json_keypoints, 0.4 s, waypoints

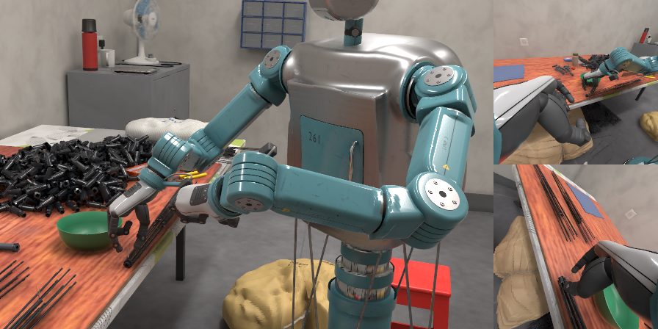R 559 -173 51, 0 1 -100, 99 -16 0, 12, tips 15 28 124, 15 66 125, 6 43 74. L 531 102 193, -52 -48 -71, -65 76 -3, 24, tips 16 -20 107, 16 -75 108, 6 -43 74. Camera 1037 902 553, -57 -78 -26, -81 58 4
{"right": {"points": [558.6, -174.0, 171.5, 543.2, -170.4, 51.4, 574.9, -175.5, 51.5], "thumb": [15.2, 27.5, 124.1], "index": [14.9, 66.1, 125.3], "middle": [6.2, 43.2, 73.8]}, "left": {"points": [593.6, 159.1, 278.3, 517.0, 119.0, 192.1, 546.0, 85.2, 193.6], "thumb": [16.4, -19.5, 106.7], "index": [16.4, -74.6, 107.6], "middle": [6.3, -43.4, 73.9]}}

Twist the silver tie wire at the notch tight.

{"right": {"points": [558.3, -173.1, 170.6, 544.1, -165.5, 50.6, 572.4, -180.9, 50.6], "thumb": [15.0, 26.8, 124.1], "index": [14.7, 65.7, 125.2], "middle": [6.1, 43.4, 73.2]}, "left": {"points": [593.6, 159.3, 278.3, 516.9, 119.3, 192.1, 546.2, 85.2, 193.6], "thumb": [16.3, -19.5, 106.7], "index": [16.1, -74.1, 107.5], "middle": [6.3, -43.4, 74.0]}}
